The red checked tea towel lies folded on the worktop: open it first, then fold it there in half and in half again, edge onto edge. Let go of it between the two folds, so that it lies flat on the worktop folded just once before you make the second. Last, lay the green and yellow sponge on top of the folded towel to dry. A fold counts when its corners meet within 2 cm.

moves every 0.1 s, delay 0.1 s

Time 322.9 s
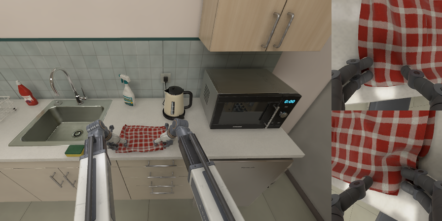C539 R492685393458588520588534533042t500470645i512529646m488529646e524630356 L432687390523593528597476501041t500530646i512471647m488471647e427627350

hold
Lm500496501
hold
R501500499501496500500
R501500498501488500500
R502501498500483500500t500502500i500499500m500499500
R503501499500482499500t500508498i500494499m500494499
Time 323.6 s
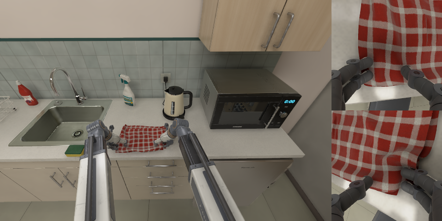C539 R492685392456588518585534540042t500470645i512529646m488529646e524630357 L432687390523593528597476501041t500530646i512471647m488471647e427627350

R503500500501483499500t500501500i500499500m500499500
R502499499501483499500t500507498i500494499m500495499
R502499499501484499500t500501501i500498501m500498501 Lm500495501
R502500499502484498500t500504500i500497500m500498500
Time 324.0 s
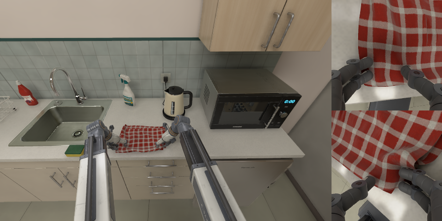C539 R493686392455589507573532560034t500475645i512526646m488525646e526630363 L432687390523593528597476501041t500530646i512471647m488471647e427627350

R503500499503484498500t500508498i500493498m500493499
R503500499503485498500t500501500i500498500m500499500
R503500500503485498500t500506499i500494499m500495499
R502501500503485497500t500498501i500501501m500501501
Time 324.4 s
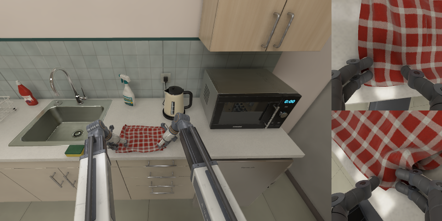C539 R494686391456590500558528576022t500481644i512520645m488520645e526630367 L432687390523593528597476501041t500530646i512471647m488471647e427627350

R502501499504485497500t500505499i500497499m500496499
R502500499504485498500t500498502i500499501m500500501
R502500500505485498500t500501500i500499500 Lm500495500
R502500500505485498500t500507498i500494499m500495499
